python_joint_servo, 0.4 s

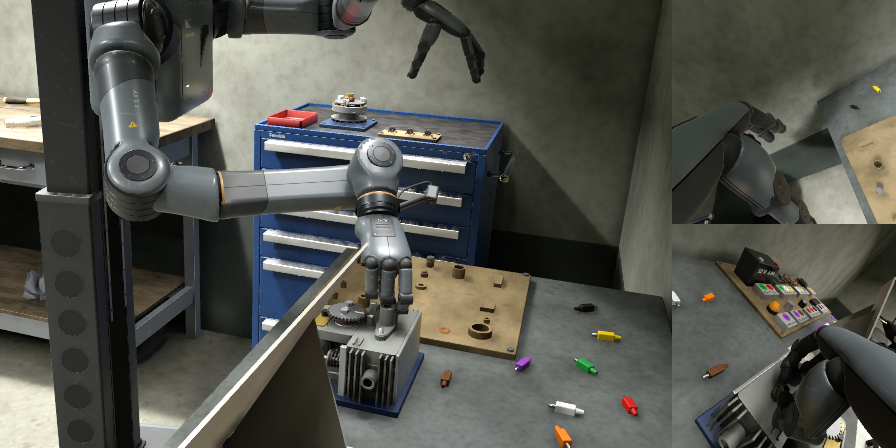R joints 12 46 -20 97 3 -100 100, 536 -477 82, 4 -13 -99, 15 -98 14, 1, tips 16 33 108, 25 56 108, 6 45 64, -14 42 57. L joints 81 39 -57 104 55 -95 74, 606 -12 362, 0 0 -100, -100 0 0, 96, tips 17 13 122, 29 -106 123, 6 -107 125, -18 -107 121. Torso joints 745. Base. Camera 523 -1417 522, -7 95 -32, 99 9 4
right.servo_j([0.211, 0.807, -0.355, 1.689, 0.055, -1.738, 1.739])
right.gripper.move(0.001)
right.move_thumb(0.016, 0.033, 0.108)
right.move_index(0.025, 0.056, 0.108)
right.move_middle(0.006, 0.045, 0.064)
right.move_ring(-0.014, 0.042, 0.057)
left.servo_j([1.411, 0.687, -0.999, 1.809, 0.961, -1.654, 1.288])
left.gripper.move(0.096)
left.move_thumb(0.017, 0.013, 0.122)
left.move_index(0.029, -0.106, 0.123)
left.move_middle(0.006, -0.107, 0.125)
left.move_ring(-0.018, -0.107, 0.121)
torso.move(0.745)
base.move(0.000, 0.000, 0.000)

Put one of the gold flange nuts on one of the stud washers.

right.servo_j([0.139, 0.918, -0.343, 1.787, 0.145, -1.589, 1.558])
right.gripper.move(0.005)
right.move_thumb(0.016, 0.031, 0.108)
right.move_index(0.025, 0.061, 0.108)
right.move_middle(0.006, 0.045, 0.066)
right.move_ring(-0.013, 0.042, 0.057)
left.servo_j([1.411, 0.683, -0.991, 1.809, 0.961, -1.662, 1.286])
torso.move(0.743)
